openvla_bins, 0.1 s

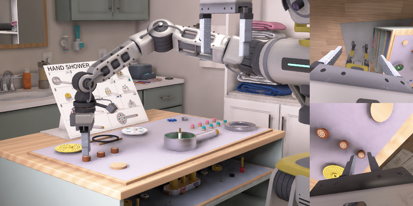R -210 144 1457, 0 98 18, 5 18 -98, 36. L 144 -113 994, 0 98 18, -54 -15 83, 110. Base. Camera 442, 0 -98 -18

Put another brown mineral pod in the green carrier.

128 131 129 129 128 127 84 128 128 128 128 128 128 255 128 128 128
